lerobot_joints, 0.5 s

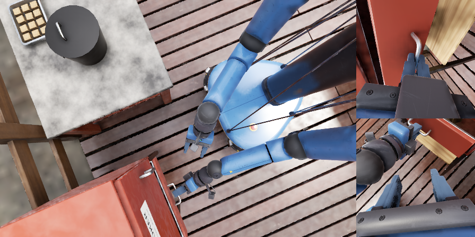R joints -34 1 103 12 -67 161, 467 100 103, 40 50 -77, 79 -62 0, 58. L joints -2 2 68 -58 -16 -32, 608 249 -13, 86 20 -46, -47 0 -88, 8. Torso joints 489. Camera 500 16 1030, -3 -7 -100, -92 40 0
{"right_j1.pos": -34.2, "right_j2.pos": 1.3, "right_j3.pos": 103.2, "right_j4.pos": 12.3, "right_j5.pos": -66.5, "right_j6.pos": 161.3, "right_grip.pos": 61, "left_j1.pos": -2.0, "left_j2.pos": 1.9, "left_j3.pos": 68.5, "left_j4.pos": -58.0, "left_j5.pos": -15.9, "left_j6.pos": -32.1, "left_grip.pos": 8, "t1.pos": 488.8}

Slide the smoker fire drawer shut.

{"right_j1.pos": -34.0, "right_j2.pos": 1.5, "right_j3.pos": 102.9, "right_j4.pos": 12.5, "right_j5.pos": -66.6, "right_j6.pos": 161.1, "right_grip.pos": 61, "left_j1.pos": -2.0, "left_j2.pos": 7.0, "left_j3.pos": 62.0, "left_j4.pos": -62.2, "left_j5.pos": -15.5, "left_j6.pos": -27.8, "left_grip.pos": 0, "t1.pos": 488.6}
